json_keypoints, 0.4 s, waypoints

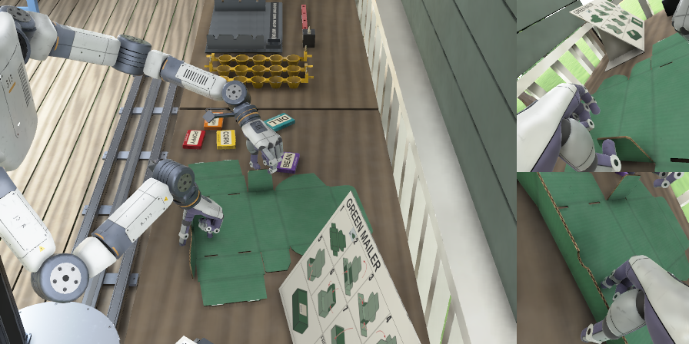R 495 -73 26, -18 -13 -98, 80 57 -22, 46, tips 15 1 126, 14 81 129, 6 44 69, -10 41 61, -21 40 55. L 668 109 72, 15 -32 -93, -48 80 -35, 26, tips 19 -19 106, 16 -77 108, 6 -43 74, -10 -41 66, -21 -39 59. Base. Camera 594 -1327 1135, 3 80 -59, 100 -5 -1
{"right": {"points": [516.1, -57.6, 143.6, 468.9, -91.5, 33.5, 521.4, -54.1, 19.3], "thumb": [15.0, 1.5, 126.0], "index": [14.3, 81.3, 128.6], "middle": [6.3, 43.7, 68.9], "ring": [-9.9, 41.2, 61.5], "little": [-21.3, 40.2, 55.3]}, "left": {"points": [649.6, 147.6, 184.5, 656.3, 127.3, 64.2, 678.7, 90.2, 80.6], "thumb": [18.8, -18.8, 106.2], "index": [16.2, -76.8, 107.5], "middle": [6.0, -43.5, 74.0], "ring": [-9.5, -40.6, 65.8], "little": [-21.5, -39.3, 59.3]}, "base": [0.0, 0.0, 0.000]}

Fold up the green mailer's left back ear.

{"right": {"points": [518.3, -57.7, 126.9, 465.7, -94.9, 20.0, 519.6, -56.5, 2.2], "thumb": [14.5, 1.1, 126.0], "index": [15.1, 90.5, 126.8], "middle": [6.2, 43.6, 68.5], "ring": [-10.0, 41.2, 61.7], "little": [-21.0, 40.7, 54.5]}, "left": {"points": [651.1, 83.3, 159.8, 663.8, 87.9, 37.9, 683.6, 42.2, 48.9], "thumb": [17.3, -14.7, 107.4], "index": [16.1, -76.2, 107.7], "middle": [6.0, -43.5, 74.1], "ring": [-9.6, -40.6, 65.1], "little": [-21.3, -39.3, 59.3]}, "base": [0.0, 0.1, 0.000]}
